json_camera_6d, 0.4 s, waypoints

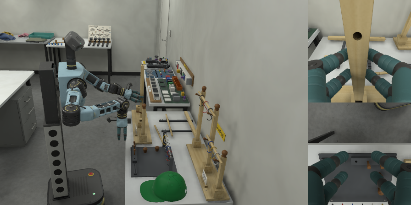R -198 208 1633, -5 91 41, -10 -42 90, 32, tips 19 -24 131, 19 25 131, -19 25 131, -19 -28 131. L -99 -31 1985, 91 31 26, 11 42 -90, 17, tips 19 14 130, 19 -18 131, -19 -18 130, -19 15 130. Base. Camera 1060, 5 -91 -42
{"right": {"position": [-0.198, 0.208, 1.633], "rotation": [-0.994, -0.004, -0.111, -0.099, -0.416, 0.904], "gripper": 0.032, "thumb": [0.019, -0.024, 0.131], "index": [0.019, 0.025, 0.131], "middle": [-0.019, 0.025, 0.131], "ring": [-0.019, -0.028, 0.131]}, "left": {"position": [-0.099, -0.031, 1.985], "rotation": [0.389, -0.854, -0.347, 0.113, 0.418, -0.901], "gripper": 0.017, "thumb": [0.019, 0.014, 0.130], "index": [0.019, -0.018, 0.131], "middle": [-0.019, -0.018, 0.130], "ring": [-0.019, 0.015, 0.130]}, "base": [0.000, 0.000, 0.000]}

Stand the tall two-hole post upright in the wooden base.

{"right": {"position": [-0.127, 0.256, 1.690], "rotation": [-0.994, 0.000, -0.109, -0.099, -0.416, 0.904], "gripper": 0.026, "thumb": [0.019, -0.021, 0.131], "index": [0.019, 0.021, 0.131], "middle": [-0.019, 0.021, 0.131], "ring": [-0.019, -0.022, 0.131]}, "left": {"position": [-0.098, -0.013, 1.993], "rotation": [0.388, -0.853, -0.348, 0.112, 0.418, -0.901], "gripper": 0.002, "thumb": [0.019, -0.014, 0.115], "index": [0.018, 0.026, 0.096], "middle": [-0.020, 0.026, 0.097], "ring": [-0.020, -0.027, 0.101]}, "base": [0.000, 0.000, 0.000]}
